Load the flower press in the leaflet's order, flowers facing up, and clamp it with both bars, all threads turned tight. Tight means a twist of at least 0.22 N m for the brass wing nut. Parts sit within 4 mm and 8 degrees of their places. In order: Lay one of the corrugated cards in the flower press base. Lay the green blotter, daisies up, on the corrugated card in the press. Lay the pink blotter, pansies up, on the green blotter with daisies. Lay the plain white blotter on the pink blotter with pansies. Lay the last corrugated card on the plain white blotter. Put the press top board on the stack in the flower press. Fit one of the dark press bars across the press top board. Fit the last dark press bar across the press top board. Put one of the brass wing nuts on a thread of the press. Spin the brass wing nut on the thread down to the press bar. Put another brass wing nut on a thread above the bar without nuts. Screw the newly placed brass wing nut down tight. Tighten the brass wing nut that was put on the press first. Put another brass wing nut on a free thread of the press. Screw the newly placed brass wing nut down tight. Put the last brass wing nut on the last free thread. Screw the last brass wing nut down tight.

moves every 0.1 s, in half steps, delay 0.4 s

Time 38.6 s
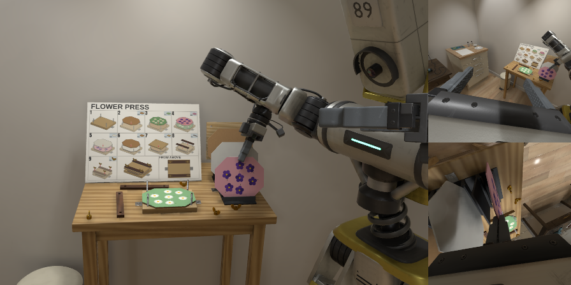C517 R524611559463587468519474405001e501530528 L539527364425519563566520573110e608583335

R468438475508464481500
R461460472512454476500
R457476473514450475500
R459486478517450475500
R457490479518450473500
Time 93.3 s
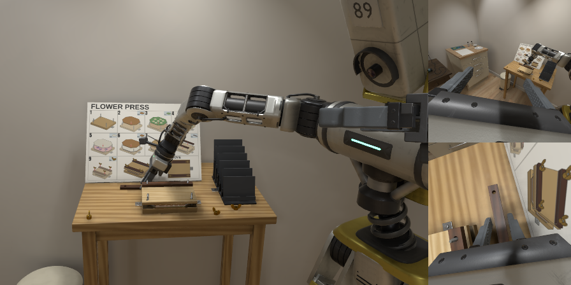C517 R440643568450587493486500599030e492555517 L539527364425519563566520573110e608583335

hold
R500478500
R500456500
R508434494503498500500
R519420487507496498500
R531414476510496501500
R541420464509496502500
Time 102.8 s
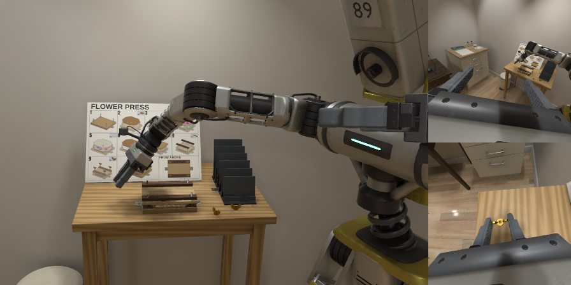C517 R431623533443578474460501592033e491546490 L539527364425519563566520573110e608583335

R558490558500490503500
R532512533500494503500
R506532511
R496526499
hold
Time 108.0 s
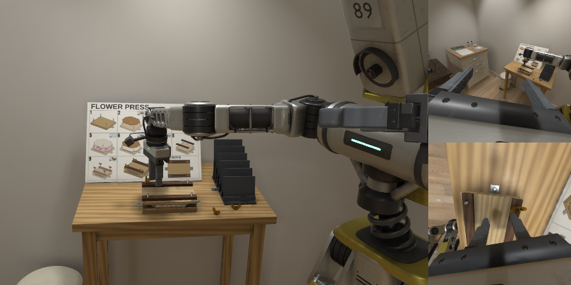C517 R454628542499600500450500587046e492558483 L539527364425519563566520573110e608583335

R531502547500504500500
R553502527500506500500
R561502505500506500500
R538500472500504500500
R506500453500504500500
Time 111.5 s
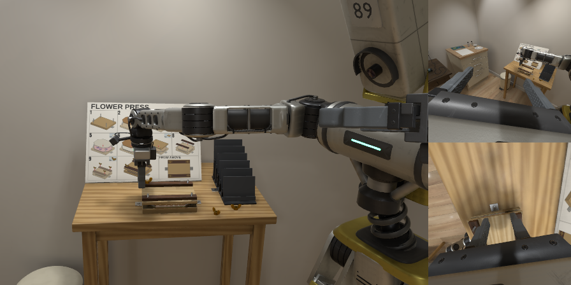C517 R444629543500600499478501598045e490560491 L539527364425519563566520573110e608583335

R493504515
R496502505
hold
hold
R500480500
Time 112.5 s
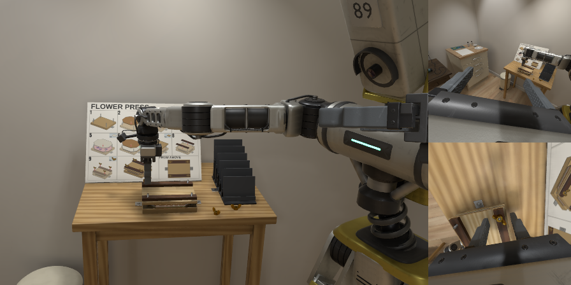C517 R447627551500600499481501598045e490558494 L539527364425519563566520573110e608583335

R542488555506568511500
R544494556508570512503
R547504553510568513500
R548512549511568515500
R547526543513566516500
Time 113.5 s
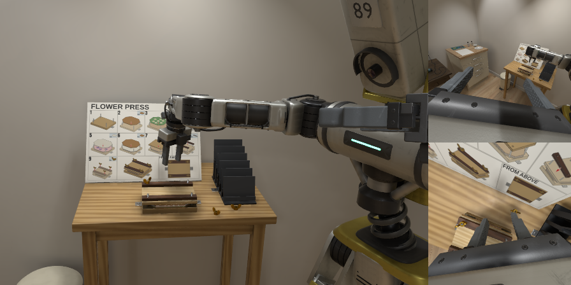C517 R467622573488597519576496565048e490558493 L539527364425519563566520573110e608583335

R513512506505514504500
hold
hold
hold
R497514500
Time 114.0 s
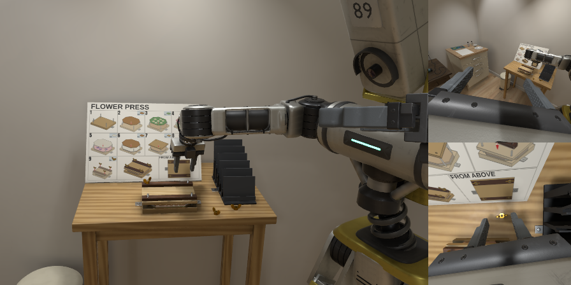C517 R477631579488594532595500533048e490563491 L539527364425519563566520573110e608583335

R496530502
R496536502500502500500
R497532503
R497528503
R499526502
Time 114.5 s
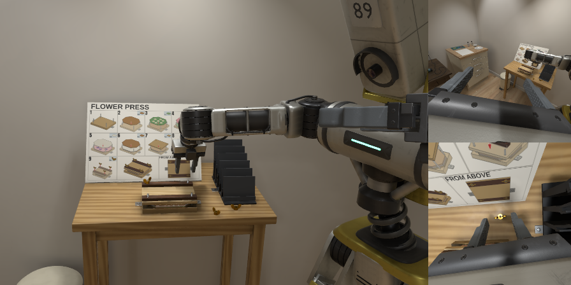C517 R476633579489594532595500533048e490564492 L539527364425519563566520573110e608583335

R499524502
R499522502
R500514503
hold
hold
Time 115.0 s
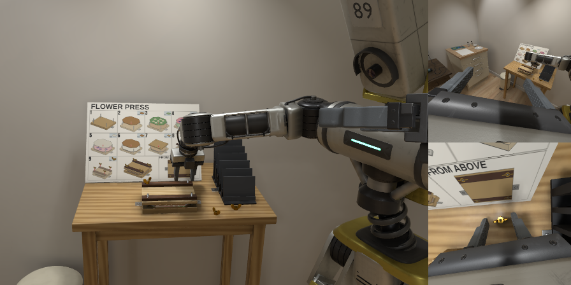C517 R476641579489594533595500532048e491569493 L539527364425519563566520573110e608583335

hold
R500500500500500500460
R500500500500500500460
R500500500500500500460
R500500500500500500490
R500500500500500500490
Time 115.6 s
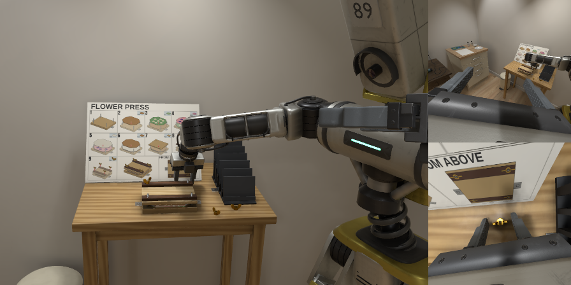C517 R476643580489594533595500532048e491570494 L539527364425519563566520573110e608583335

R500500500500500500490
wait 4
R500480497
R502456494
R503436490498498499500
R503426481498494499500
R507420464500484500500
R511422444500476500500
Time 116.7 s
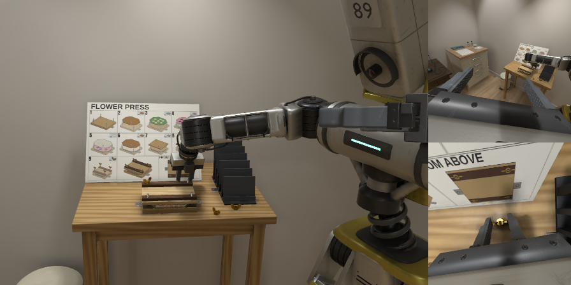C517 R475640580489594533595500532033e491567493 L539527364425519563566520573110e608583335

R517438425498468499500
R522460410497462497500
R527482402495458496500
R529494399495456496500
R529500399498454499500
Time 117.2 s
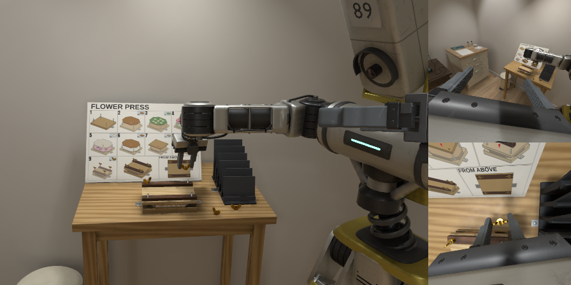C517 R478621570485594530590500544033e492555480 L539527364425519563566520573110e608583335

R528502400499456502500
R527506410500460503500
R524512426502466504500
R512526458500478503500
R499536486e502520494
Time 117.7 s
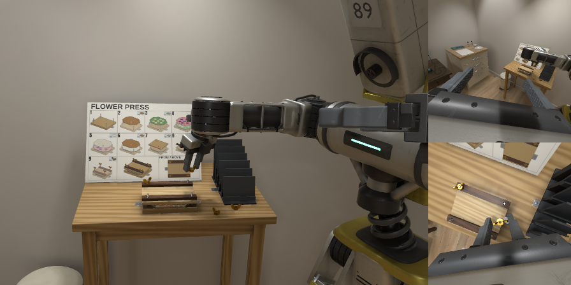C517 R485617544476595521565500576033e502551459 L539527364425519563566520573110e608583335

R494526500e495512506
R499510502e497504503
R500500500e499496502
hold
hold
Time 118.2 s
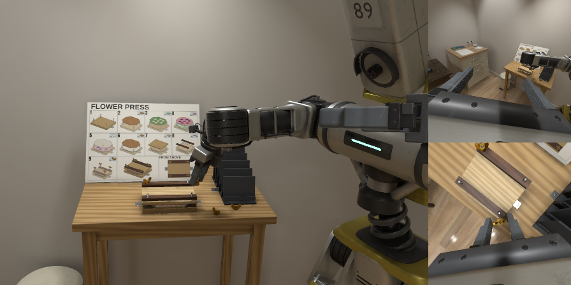C517 R488622531470594516548501588033e507555452 L539527364425519563566520573110e608583335

R489510506503500500500
R479520509
R482520508
R490514505
R499508502
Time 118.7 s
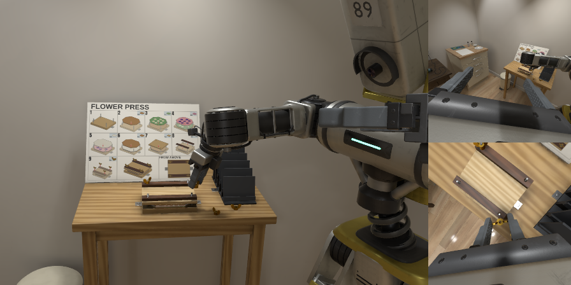C517 R488623531470594516549501587033e506555452 L539527364425519563566520573110e608583335

R500506500
R500506500
hold
R500506500
R500508500
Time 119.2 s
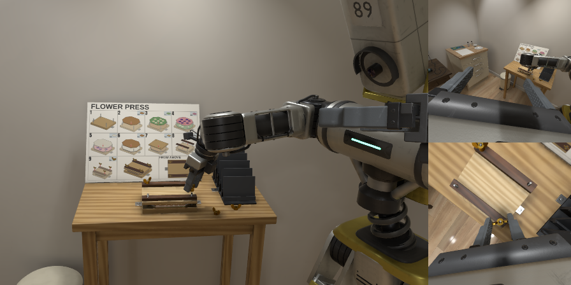C517 R485627533470594517549500587033e505558453 L539527364425519563566520573110e608583335

R500508500
R500510500
hold
hold
hold
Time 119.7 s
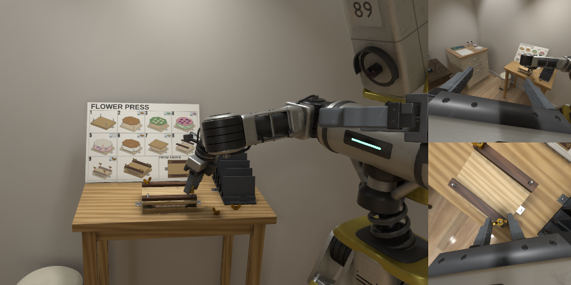C517 R484628532470594517549500587033e505559453 L539527364425519563566520573110e608583335

hold
R499500502500500500512
hold
hold
hold
hold
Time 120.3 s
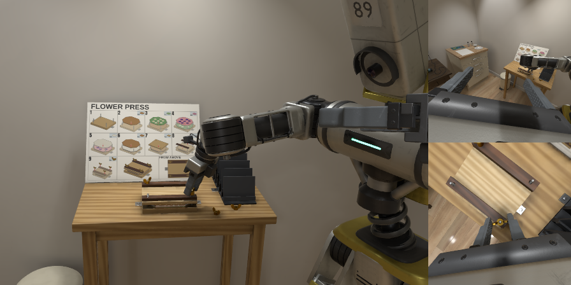C517 R484629532470594517548500587040e505559454 L539527364425519563566520573110e608583335

R501500498494500489500
R503498497488500477500
R504496498487500473500
R504498498485500474500
R504498498484500473500
R504496498485500474500
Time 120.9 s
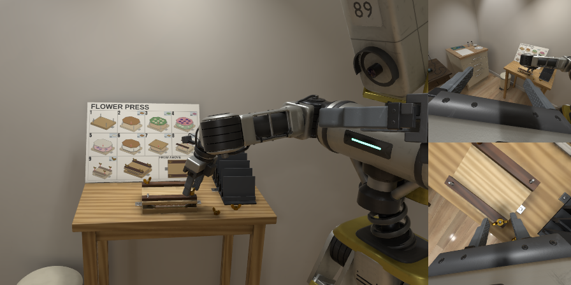C517 R485629532478597512548500587045e504558456 L539527364425519563566520573110e608583335

R503498500493500484500
R500500500497500495500
hold
hold
R478500505
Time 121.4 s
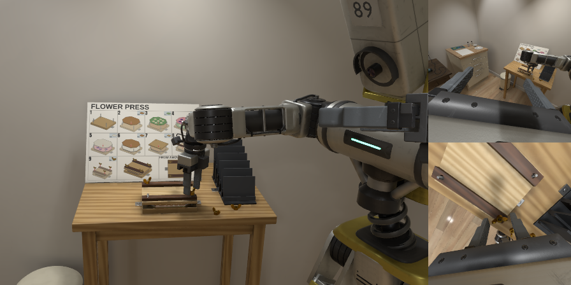C517 R486629532499600501548500588045e499556463 L539527364425519563566520573110e608583335

R459500505
R461502490
R480502475501498498500
R514500480500490500500
R546500495500480500500
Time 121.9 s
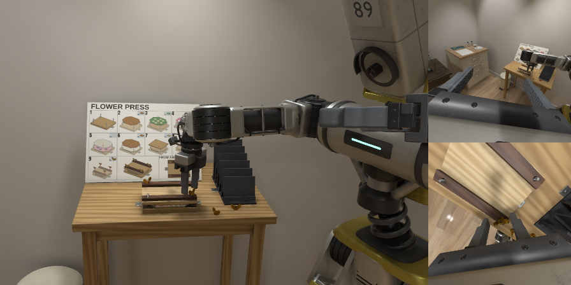C517 R481629532500600500548500588045e498556465 L539527364425519563566520573110e608583335

R558500484500476500500
R557500462500474497500e527488460
R522500450500474500500
R483500459500474500500
R453502481498474499500
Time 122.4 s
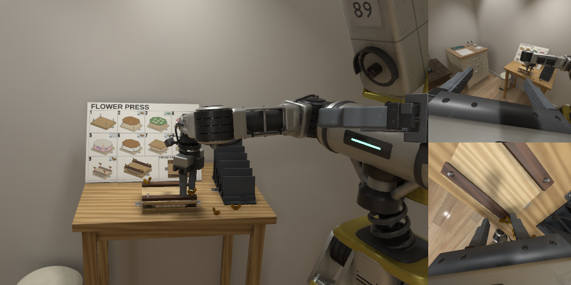C517 R486629528500600500538500593045e501556460 L539527364425520563566520573110e608583335

R442500506498474499500
R460500531500474500500
R492502546500474500500
R530500542499474502500
R559500527502474501500
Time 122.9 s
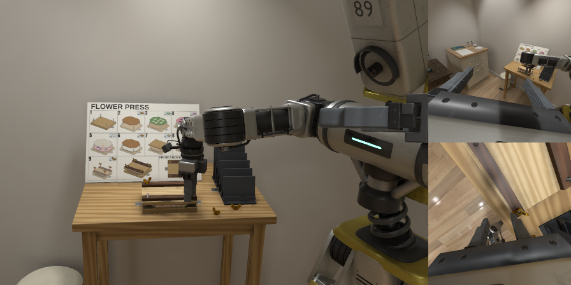C517 R482629521500600500514500599045e504555455 L539527364425519563566520573110e608583335

R567500499502474501500
R558502473501476498500
R518500458500476500500
R481502455498474499500
R453500472498474499500
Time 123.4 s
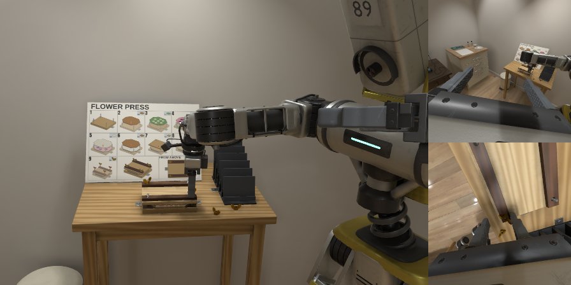C517 R490629528500600500490500600046e501556459 L539527364425519563566520573110e608583335

R443500499500474500500
R462500528500474500500
R495500549500474500500
R532500551500474503500
R558500540502474501500
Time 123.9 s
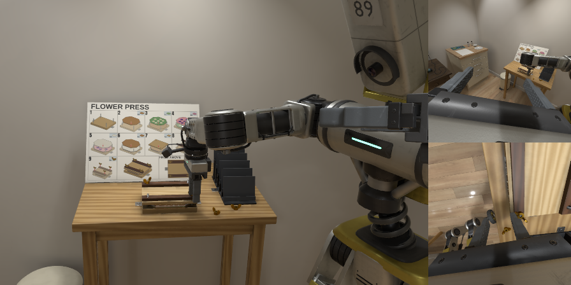C517 R485629521500600500467500595045e505556454 L539527364425519563566520573110e608583335

R565502511501476498500
R549502479500476500500e515496476
R514502456500474500500e525490461
R482500450498474499500
R456500468500474500500
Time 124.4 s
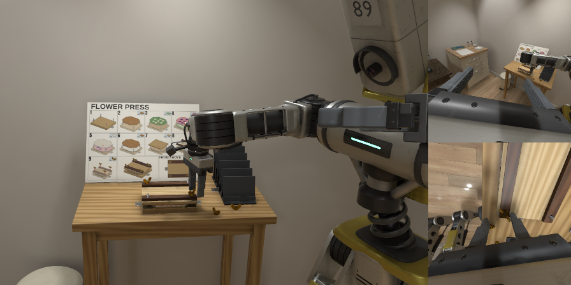C517 R493629530500600500446500584046e501558460 L539527364425519563566520573110e608583335

R447500494500474500500
R467500529500474500500
R493500554500474500500
R524500561500474500500
R548500549502474501500
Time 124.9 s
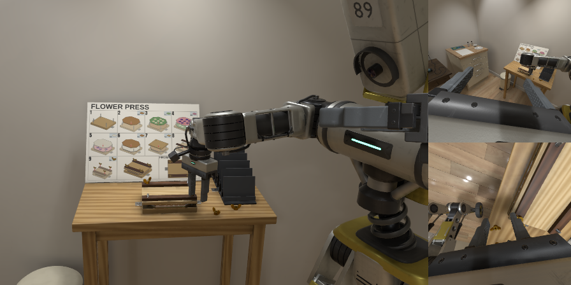C517 R488629522500600500428500569045e505557454 L539527364425519563566520573110e608583335

R555500519502476501500
R543500481500476500500
R516500453498474499500
R487502444498474499500
R463502463500474500500
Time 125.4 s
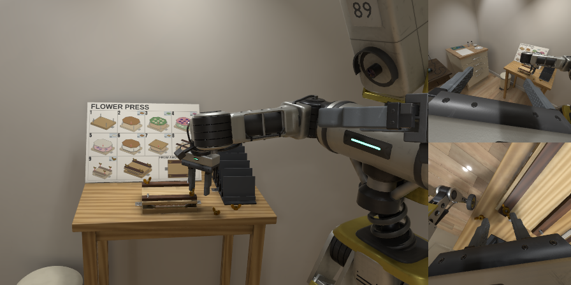C517 R494629533499600500413499550047e500559462 L539527364425519563566520573110e608583335

R454500495500474500500
R467500535500474500500
R483500557499476502500
R485504539500486500500
R480506514
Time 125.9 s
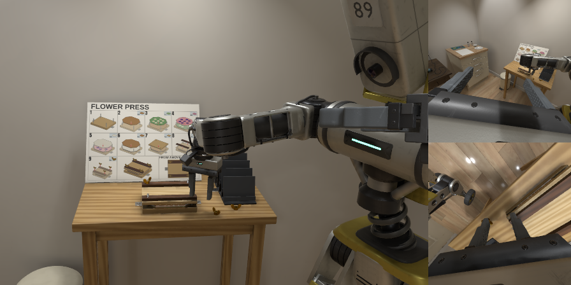C517 R491630525500600500404500528045e504560455 L539527364425519563566520573110e608583335

R486508498
R496508499
R500506500
hold
hold
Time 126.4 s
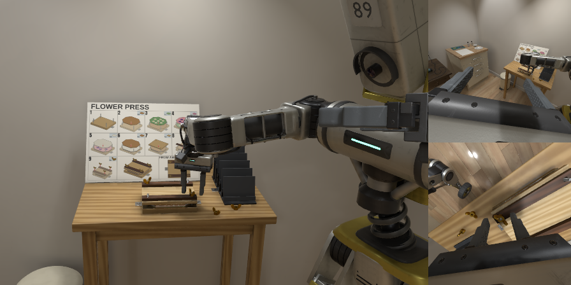C517 R486631532501600500401500517045e500562462 L539527364425519563566520573110e608583335

R500500500500498500460
R500500500500498500460
R500500500500500500460
R500500500500500500482
R500500500500508500500
R500500500500546500500e497488503
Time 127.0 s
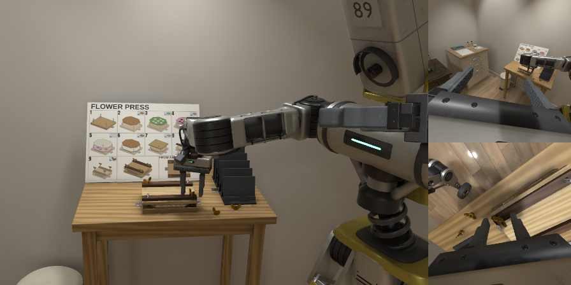C517 R486631532500600500401500516032e500562462 L539527364425519563566520573110e608583335

R500500500500588500500
R500500500500610500500
R500500500500614500500
R501500498500614500500
R501500498502614501500
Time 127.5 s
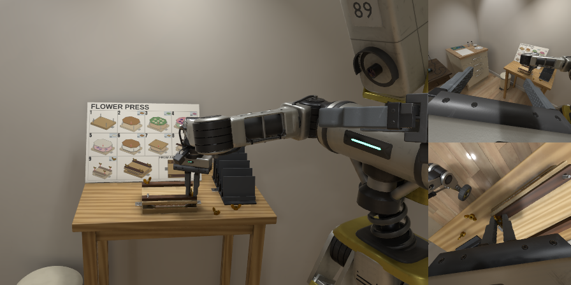C517 R486631532500600500407500538013e499560462 L539527364425519563566520573110e608583335

R501500498502614501500
R501500498500612500500e499484502
R501500498500612500500
R501500498500614500500
R501500498499614502500
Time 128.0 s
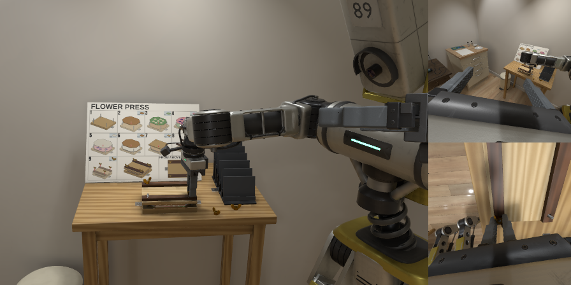C517 R486632532500600501486499599013e499558463 L539527364425519563566520573110e608583335

R501500498499614502500
R501500498500614500500
R501500498500614500500
R501500498500616500500
R500500500500490500500
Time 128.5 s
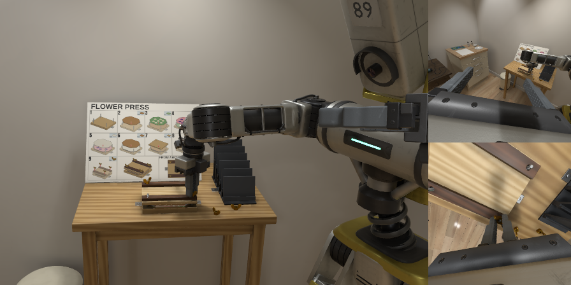C517 R486632532500600500578500563013e499555464 L539527364425519563566520573110e608583335

hold
hold
hold
hold
R500500500500504500532
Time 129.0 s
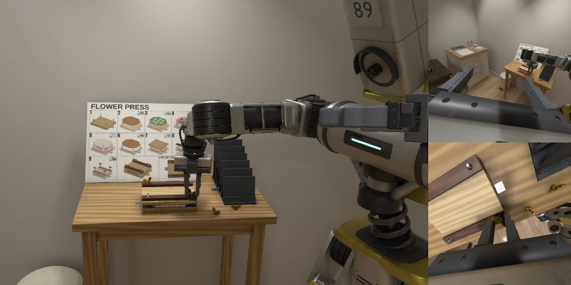C517 R486632532500600501598500520015e499554464 L539527364425519563566520573110e608583335

hold
hold
hold
hold
hold
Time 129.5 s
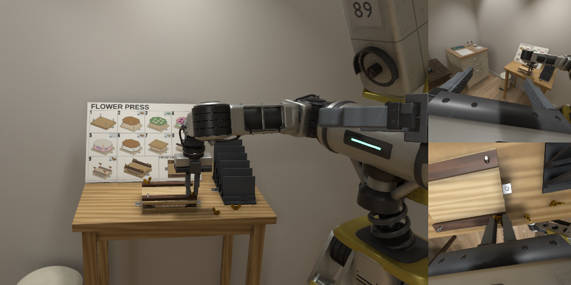C517 R486632532500600501597500523036e499554464 L539527364425519563566520573110e608583335

R500478500
R496456502500494500500
R481456510500474500500
R462470520498452499500
R448484527498436499500
R440494530500428500500
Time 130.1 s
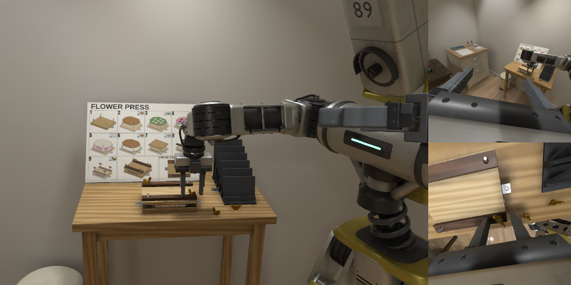C517 R486628532500600501597500523046e499552463 L539527364425519563566520573110e608583335

R436500532500424500500
R434500533500422500500
R434500533500422500500
R433500532499424502500
R436502532499424502500
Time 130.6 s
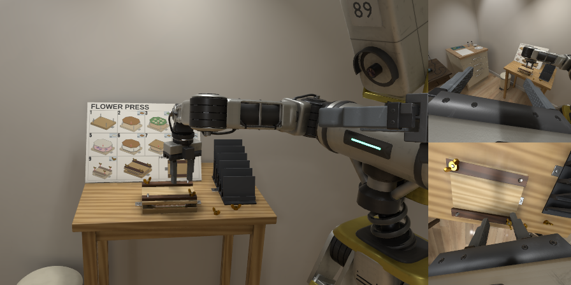C517 R474623538500600500574500568046e495551472 L539527364425519563566520573110e608583335

R439502532500424503500
R445504527502422501500
R454506523500424500500
R469510515500430500500
R482514508499440502500
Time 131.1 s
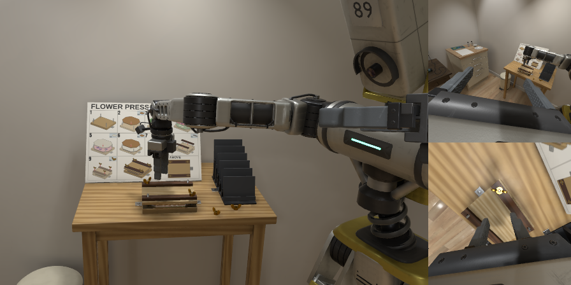C517 R457623547501600500511500599046e491554487 L539527364425519563566520573110e608583335

R493514505500454503500
R497512503500466503500
R500506500500482500500
hold
R500500500500500500500
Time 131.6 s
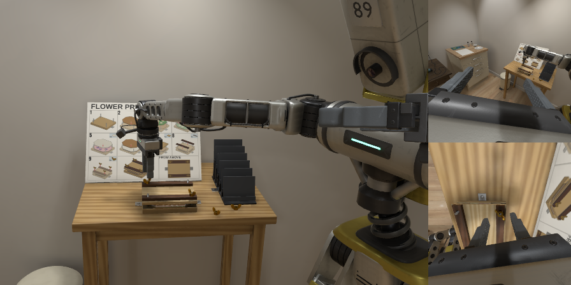C517 R448625551501600500450501587046e490556495 L539527364425519563566520573110e608583335

R500500500
R500502500
R500508500
R500518500
R500522500
R500520497
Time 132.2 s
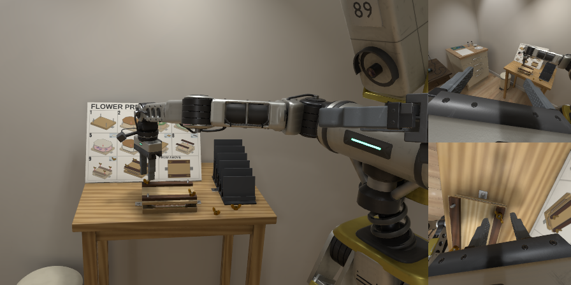C517 R447627551500600500441500581046e490557495 L539527364425519563566520573110e608583335

R500512500
R500504500
hold
hold
R500500500500500500460
